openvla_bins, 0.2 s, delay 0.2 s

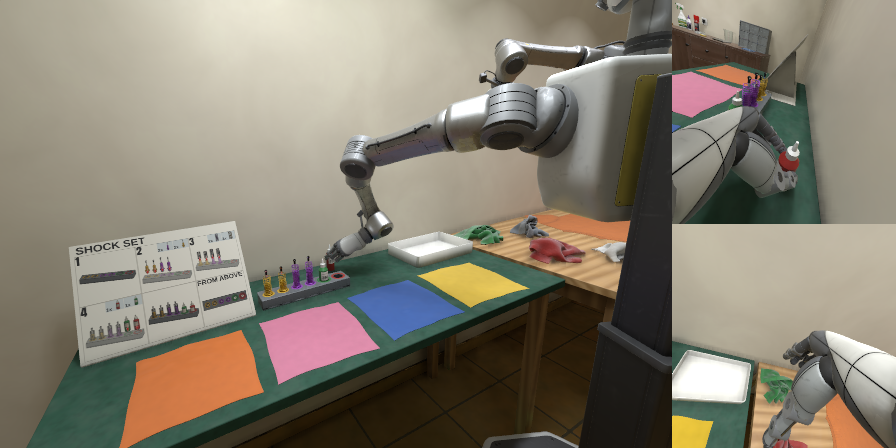R 529 -330 1083, 6 97 25, -6 -25 97, 104, tips 9 -10 133, 25 112 135, 7 113 135, -11 113 131. L -22 125 1184, -56 53 63, 62 -23 75, 15, tips 15 -28 134, 17 -69 136, 7 -48 68, -11 -45 60. Base. Camera 482, -6 -97 -25

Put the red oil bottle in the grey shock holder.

128 128 128 128 128 128 255 128 128 128 128 128 128 128 128 128 128 128 128 128 117 124 128 127 128 0 128 128 128 128 128 128 128 128 128 128 128 128 128 128 128
